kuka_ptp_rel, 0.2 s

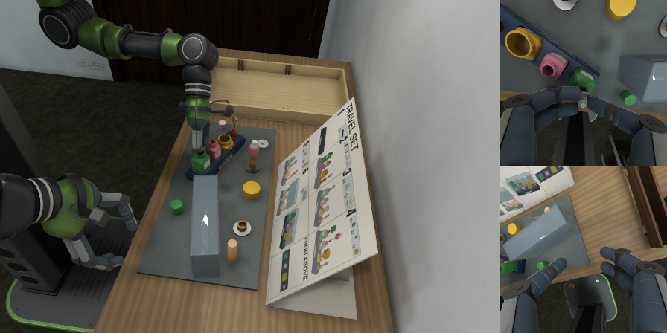R joints 33 -16 119 57 -97 75, 420 -276 205, 41 12 -90, -21 -95 -22, 45, tips 0 -32 145, 12 31 147, -12 31 147. L joints -11 1 93 41 -82 106, 472 67 117, 0 -5 -100, 11 -99 5, 8, tips 0 13 129, 12 -12 130, -12 -13 131. Torso joints 759. Base. Camera 653 -553 713, -5 69 -72, 99 13 5

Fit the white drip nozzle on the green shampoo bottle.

R: GRIP(45.6)
L: PTP_REL {A1 0.18, A2 -0.07, A3 -0.67, A4 0.30, A5 0.33, A6 -0.52}
L: GRIP(0.0)
